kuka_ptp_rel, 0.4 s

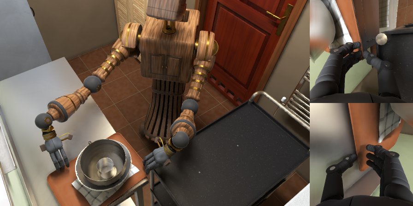R joints 70 22 34 42 -80 -64, 835 -393 35, 53 40 -75, 49 58 65, 23, tips 0 -21 145, 23 20 146, 0 20 147, -23 20 147. L joints 54 -9 66 26 -93 -48, 764 26 26, 34 -56 -76, -35 67 -65, 0, tips 0 12 144, 23 -10 147, 0 -3 145, -23 -11 146. Torso joints 606. Camera 1288 154 1180, -62 -12 -77, -19 98 0

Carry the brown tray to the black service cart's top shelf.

R: PTP_REL {A1 0.58, A2 -0.30, A3 -2.53, A4 -0.05, A5 1.41, A6 -1.25}
R: GRIP(12.7)
R: SET_thumb({thumb_x 0.0, thumb_y -0.6, thumb_z 0.0})
R: SET_index({index_x 0.0, index_y -5.0, index_z 0.0})
R: SET_middle({middle_x 0.0, middle_y -5.4, middle_z 0.0})
R: SET_ring({ring_x 0.0, ring_y -5.4, ring_z 0.0})
L: PTP_REL {A1 0.04, A2 0.02, A3 -0.09, A4 0.02, A5 0.04, A6 -0.01}
